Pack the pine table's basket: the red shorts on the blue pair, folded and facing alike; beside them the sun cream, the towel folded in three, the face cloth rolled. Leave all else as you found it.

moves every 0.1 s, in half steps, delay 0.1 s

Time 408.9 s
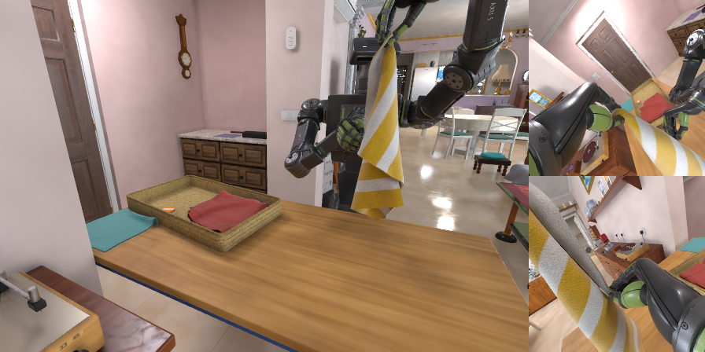C518 R570533434510540409403482482000t515539625i522551626m505549626r488547621l472549609e536569502 L574471422461590519572542445000t514461626i521450626m508450627r487453622l473451610e641488441

hold
hold
hold
hold
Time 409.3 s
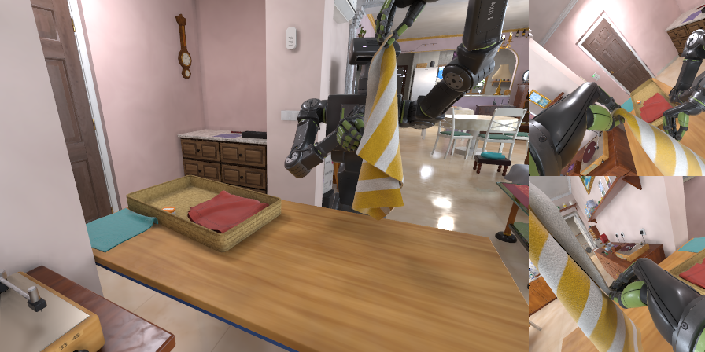C518 R570533434510540409403482482000t515539625i522551626m505549626r488547621l472549609e536569502 L574471422461590519572542445000t514461626i521450626m508450627r487453622l473451610e641488441

hold
hold
hold
hold
hold
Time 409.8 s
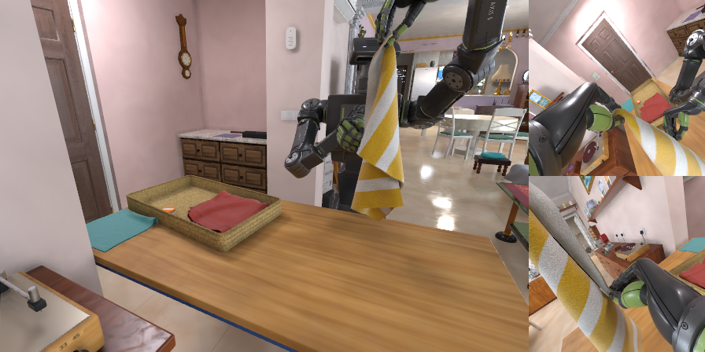C518 R570533434510540409403482482000t515539625i522551626m505549626r488547621l472549609e536569502 L574471422461590519572542445000t514461626i521450626m508450627r487453622l473451610e641487441

hold
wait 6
R486490502508494504500 L502502500
R474482504514486508500 L506508496498500500500
R468478504516482508500 L506512494
